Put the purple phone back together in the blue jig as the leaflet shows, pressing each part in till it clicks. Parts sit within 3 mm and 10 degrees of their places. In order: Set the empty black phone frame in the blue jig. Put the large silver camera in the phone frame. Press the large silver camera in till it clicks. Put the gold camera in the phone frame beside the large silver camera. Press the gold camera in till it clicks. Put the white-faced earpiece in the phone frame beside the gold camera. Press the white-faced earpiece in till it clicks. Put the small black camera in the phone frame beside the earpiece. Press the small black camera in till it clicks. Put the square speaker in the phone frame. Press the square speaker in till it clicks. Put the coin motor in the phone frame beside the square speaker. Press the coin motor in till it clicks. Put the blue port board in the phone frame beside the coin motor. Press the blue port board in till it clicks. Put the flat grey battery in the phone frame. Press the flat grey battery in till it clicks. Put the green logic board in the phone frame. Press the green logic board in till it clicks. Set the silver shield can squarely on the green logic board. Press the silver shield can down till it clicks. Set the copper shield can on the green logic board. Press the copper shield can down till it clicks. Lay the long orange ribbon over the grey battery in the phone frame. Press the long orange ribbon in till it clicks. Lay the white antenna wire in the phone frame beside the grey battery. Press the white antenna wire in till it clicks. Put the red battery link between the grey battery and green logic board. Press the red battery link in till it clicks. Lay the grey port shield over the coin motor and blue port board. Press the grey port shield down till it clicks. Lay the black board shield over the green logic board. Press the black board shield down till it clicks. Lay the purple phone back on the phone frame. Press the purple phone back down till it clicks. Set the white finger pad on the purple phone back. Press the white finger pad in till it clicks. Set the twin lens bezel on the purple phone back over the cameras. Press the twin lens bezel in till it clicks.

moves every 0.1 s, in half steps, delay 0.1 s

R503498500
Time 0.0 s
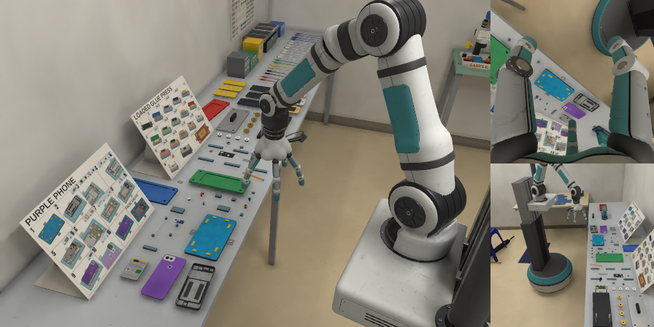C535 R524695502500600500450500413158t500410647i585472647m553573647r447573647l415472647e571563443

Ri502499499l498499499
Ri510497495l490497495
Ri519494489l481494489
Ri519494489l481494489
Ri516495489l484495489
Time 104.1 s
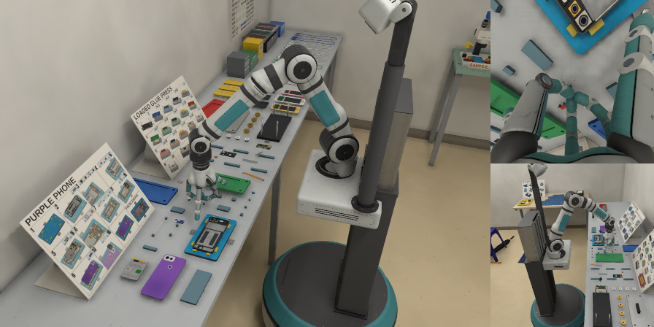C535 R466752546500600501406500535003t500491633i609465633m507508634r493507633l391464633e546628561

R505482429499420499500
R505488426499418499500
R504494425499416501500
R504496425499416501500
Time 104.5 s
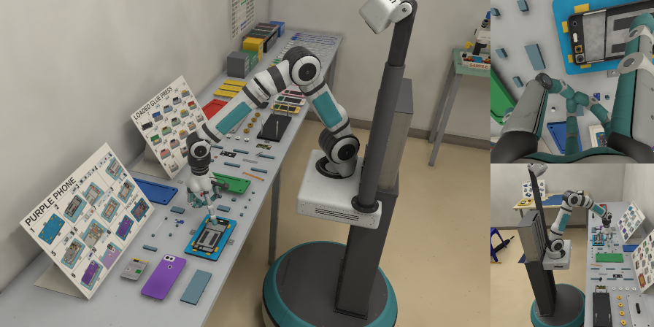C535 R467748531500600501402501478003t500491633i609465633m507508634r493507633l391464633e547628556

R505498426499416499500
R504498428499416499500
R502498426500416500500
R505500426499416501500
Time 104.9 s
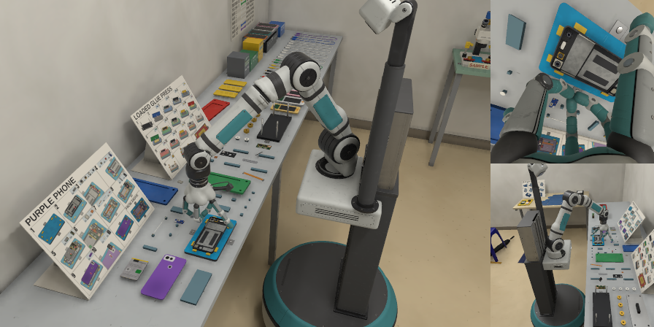C535 R468748514500600500435500424003t500491633i609465633m507508634r493507633l391464633e546630549

R505502426499416501500
R504504433500422500500
R503508443500434500500
R504514457497450500500
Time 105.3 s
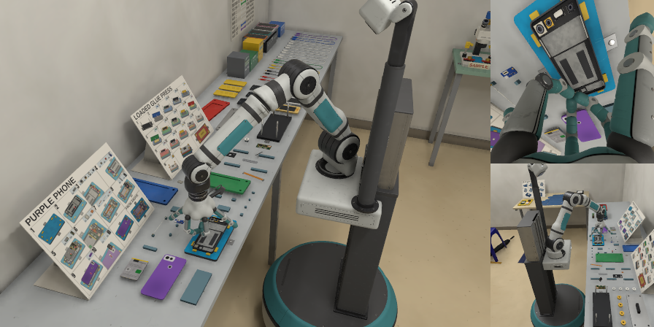C535 R468749498500600501491501400003t500491633i609465633m507508634r493507633l391464633e544633542

R503522473497468500500
R502520486500484500500
R501508496
hold
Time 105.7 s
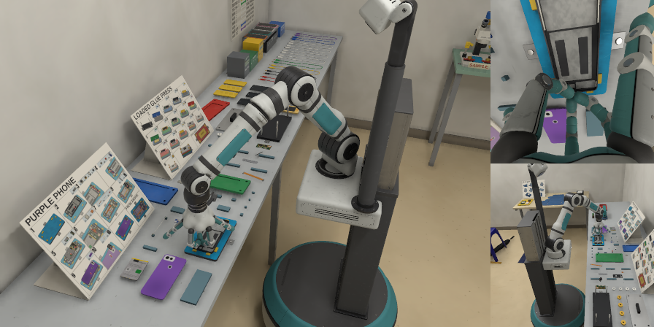C535 R469753491500600500519500402003t500491633i609465633m507508634r493507633l391464633e542637538

R503498503
hold
R501504501
R501512501
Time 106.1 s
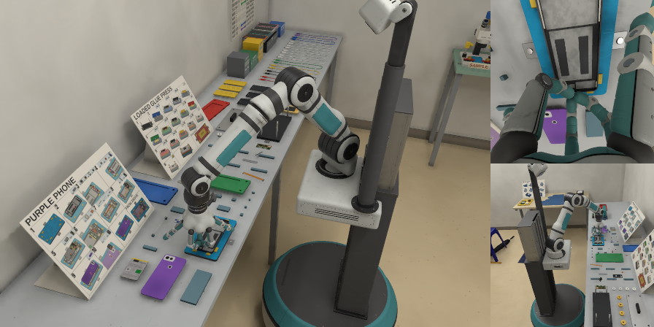C535 R469753491500600500519500402003t500491633i609465633m507508634r493507633l391464633e542637538

R501516501
R501514501
R501510501
hold
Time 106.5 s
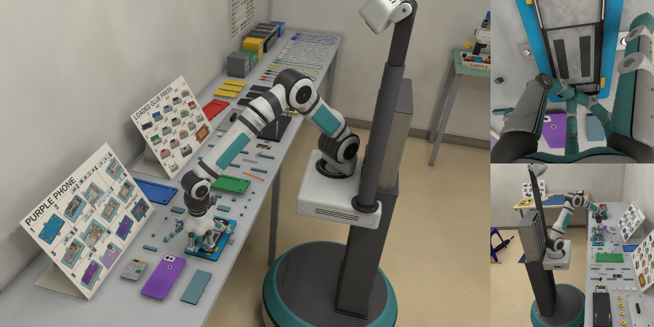C535 R468757491500600500518500402003t500491633i609465633m507508634r493507633l391464633e540638537

hold
Rt500501499m498498498r502499499
Rm499499500r501500500
Rt500499500m500501500r500501500
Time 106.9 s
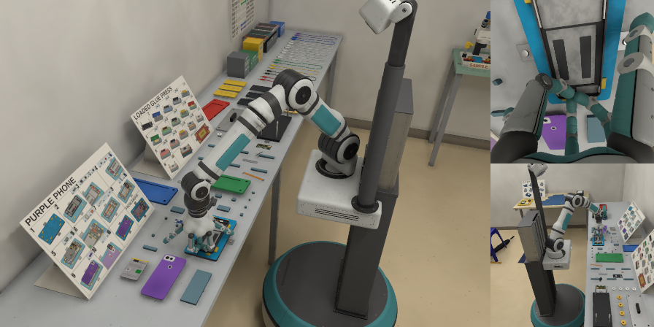C535 R468757491500600500518500402003t500491633i609465633m507507634r493507633l391464633e540638537

Rr499501500
Rt500498500m501501500
Rt500496500i502499498m502503499r498503500l499500499
Rt500494500m503505499r497506500l498499498
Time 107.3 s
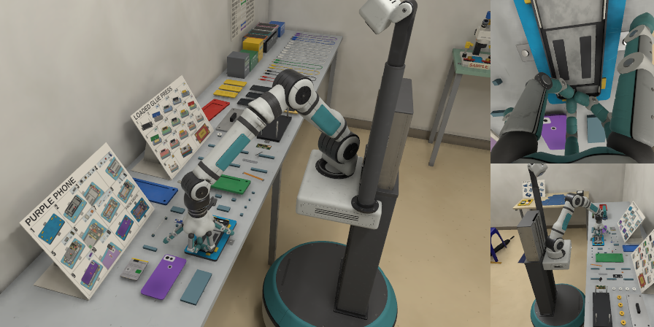C535 R468757491500600500518500402005t500490633i609465633m507508634r493508633l391464633e540638537

Ri503499497m502504499l497499497
Ri503499497
Ri504499496m500501500r500501500l498500498
hold
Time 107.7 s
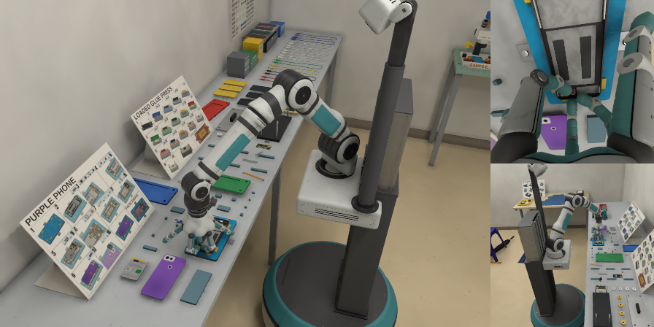C535 R468757491500600500518500402016t500484633i609465633m510512633r490513633l389463630e540638537

Rl499500499
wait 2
R503492500
R503476500500506500500
R501462499500514500500
R500464494500532500500
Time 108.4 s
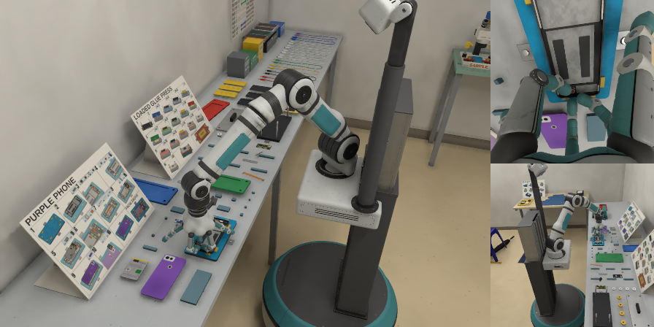C535 R468756491500600500517500401016t500484633i610465632m510512633r490513633l388464629e541637537

R498480490499548501500
R498498487497552500500
R498512487494550500500
R498526493493538502500
